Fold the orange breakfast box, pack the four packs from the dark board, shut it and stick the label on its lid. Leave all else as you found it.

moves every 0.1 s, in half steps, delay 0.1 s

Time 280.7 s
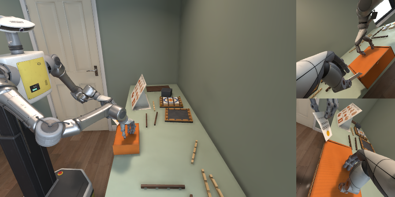C523 R461662480497600494542507591049t513518634i525583635m506583635r488584631e389603403 L428644527533594492408534521021t515470634i525433635m506432635r489432631e337634602

R462514498
R481522499
R494522498
R498512499
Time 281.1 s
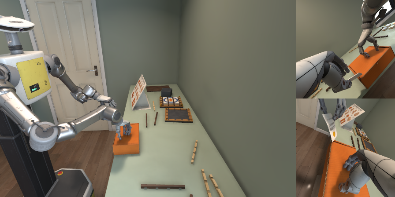C523 R455665480498600494542506591047t513518634i525582635m506582635r488584631e384606399 L428644527533594493408534521021t515470634i525433635m506432635r489432631e337634602

hold
Rm500502501
hold
Ri500501501m500503501
Ri500502501
R504510498m500504502 L503492500t500499501
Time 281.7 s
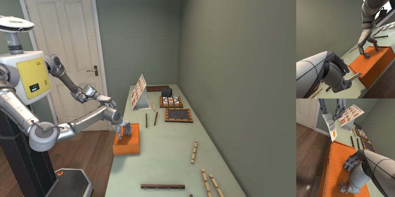C523 R455665480498600495542505591047t513518634i525582635m506582635r488584631e384607399 L428644527533594493408534521021t515470634i525433635m506432635r489432631e337634602

R518512498 L513482499
R530512499i500503501 L522472501
R537512499m500505502 L526468498
R536506498i500504501 L530470492501498498500
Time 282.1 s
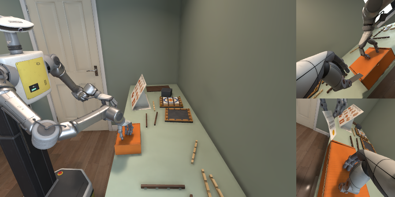C523 R460665480498600495541505591046t513518634i525580635m507581635r488584631e387605402 L432639527533594493408534521021t515469635i525433635m506432635r489432631e342633601

R527496497i500505501m500506502 L534478480500496497500t500501499
R516482494497502500500m500506502 L536486467499494494500
R512468486498504499500i500503500m500505501 L533494457499492494500
R515460469501508498500i500499499m500500499 L531500453499490494500t500501500e535514444
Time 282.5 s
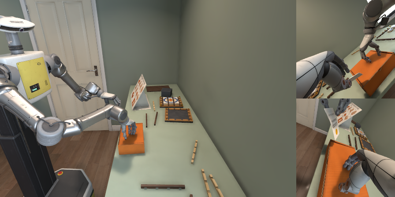C523 R464663480497600494542506591051t513518634i525585636m507586637r488584631e389603404 L439637523536593493408536518021t515470634i525433635m506432635r489432631e348634596

R523466443504514498500i500498499m500497499 L529502452500490493500e536512442
R535472422504518498500m500496499 L532504452500490493500e533510440
R544476411505520496500i500499500 L533504450500490493500e530508438
R540476416505520496500 L535504451499490494500e528506439
